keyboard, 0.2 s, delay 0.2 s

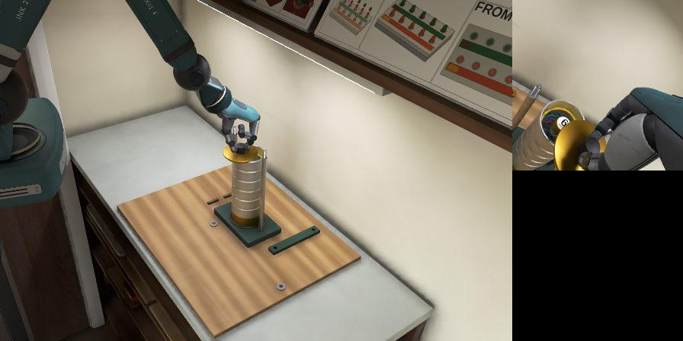R -14 637 1011, 0 100 0, 94 0 34, 7, tips 15 30 124, 16 61 125, 7 44 63. Base. Camera 928, 2 57 82, 100 -3 0

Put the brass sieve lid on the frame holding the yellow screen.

> d6 f10 w10 q1 x7
